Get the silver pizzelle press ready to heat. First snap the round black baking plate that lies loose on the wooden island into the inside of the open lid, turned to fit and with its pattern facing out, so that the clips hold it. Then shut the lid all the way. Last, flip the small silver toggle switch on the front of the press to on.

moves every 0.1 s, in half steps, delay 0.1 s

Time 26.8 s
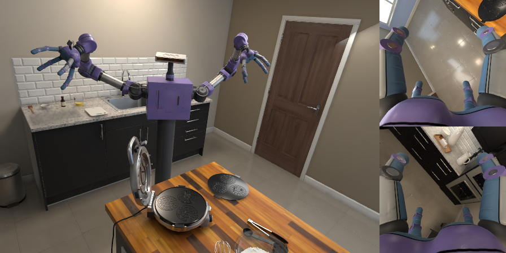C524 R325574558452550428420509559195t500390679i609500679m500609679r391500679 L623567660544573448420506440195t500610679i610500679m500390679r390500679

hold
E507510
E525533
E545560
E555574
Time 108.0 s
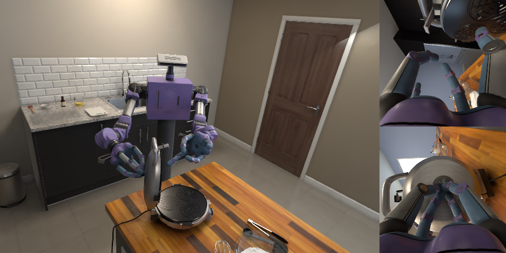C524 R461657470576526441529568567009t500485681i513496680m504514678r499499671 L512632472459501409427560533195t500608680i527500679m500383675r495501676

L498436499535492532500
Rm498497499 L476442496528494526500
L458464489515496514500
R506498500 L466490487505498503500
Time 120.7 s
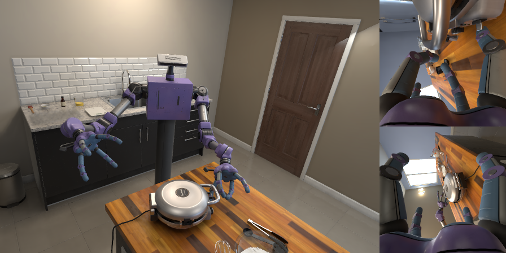C524 R414654482576526441529568567195t500391679i610499679m500610679r391499679 L566694484498543410430564532195t500609679i527500679m500383675r495501676

L500488500
L499490498
L499492498
L498494499
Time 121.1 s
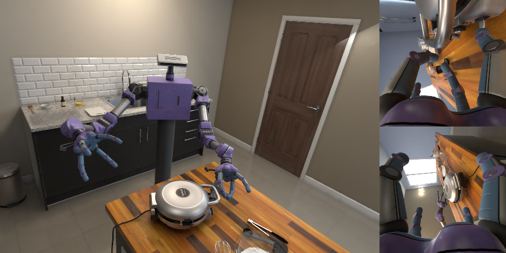C524 R414654483576526441529568567195t500391679i610499679m500610679r391499679 L567693484498543410430564532195t500608680i527500679m500383675r495501676

hold
hold
R521498497
R545498494501500502500
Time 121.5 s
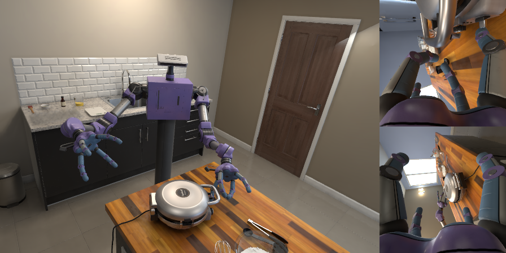C524 R414654482576526441529568567195t500391679i610499679m500610679r391499679 L567693484498543410430564532195t500608680i527500679m500383675r495501676

R572498488
R585498485503498503500
R599496485503498503500
R610496484503500505500
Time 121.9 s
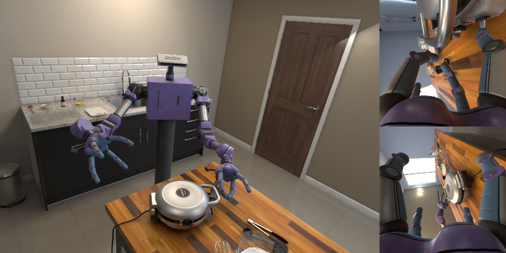C524 R430653480576529442527567569195t500391679i610500679m500610679r391499679 L567693484498543410429563532195t500608680i527500679m500383675r495501676

R614496483503500505500
R614496483503498505500
R612496483503498505500 L500498500499498510500
R612496483503500505500 L503504503499496512500
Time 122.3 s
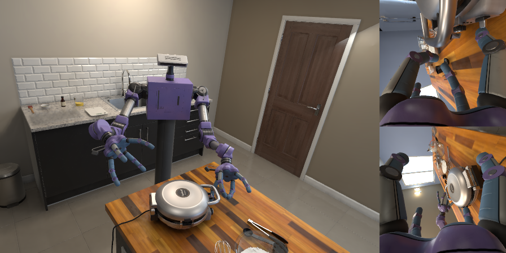C524 R455653476576532443524567570195t500391679i610500679m500610679r391499679 L567693484498543410429563532195t500608680i527500679m500383675r495501676

R614496483503500503500 L505508503499496512500
R612496483503500503500 L505510503499496510500
R612496483503500505500 L507512504500496508500
R614496483503500505500 L507514506500498508500
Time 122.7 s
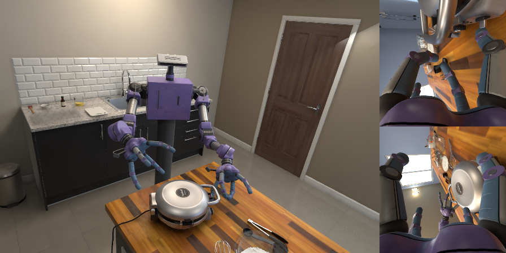C524 R479652472575536445522565572195t500391679i610500679m500610679r391499679 L569695485497542409425559530195t500607680i527500679m500383675r495501676

R614500485503500505500 L505516505500498508500
R611508486 L503518505500498506500
R605520493501500502500 L501516504500498506500
R596534499 L501514504501498504500
